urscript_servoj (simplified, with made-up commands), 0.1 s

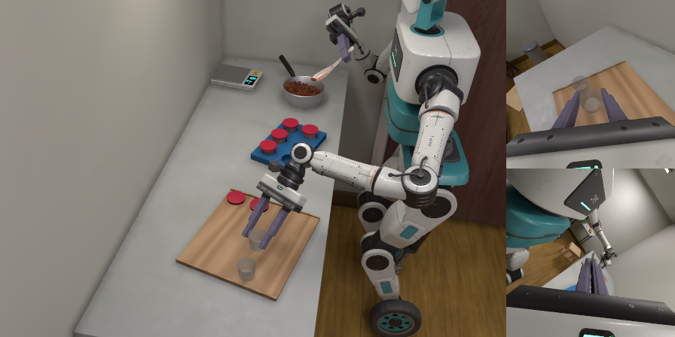R joints 14 27 15 131 -61 96 101, 287 -109 291, -10 98 -19, 69 21 69, 3. L joints 36 70 -42 102 -151 80 82, 523 563 82, 44 56 -70, 79 -61 0, 51. Torso joints 360. Base. Camera 431 1505 1091, 8 -77 -63, -99 -11 1
right: servoj([0.2400, 0.4641, 0.2671, 2.2831, -1.0717, 1.6760, 1.7687])
right: rq_move(248)
left: servoj([0.6205, 1.2256, -0.7364, 1.7877, -2.6428, 1.3968, 1.4303])
left: rq_move(154)
set_torso([0.360])
set_base([0.000, 0.000, 0.0000])

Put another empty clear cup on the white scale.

right: rq_move(255)
left: servoj([0.6587, 1.2394, -0.7126, 1.8096, -2.6055, 1.4435, 1.3944])
left: rq_move(158)
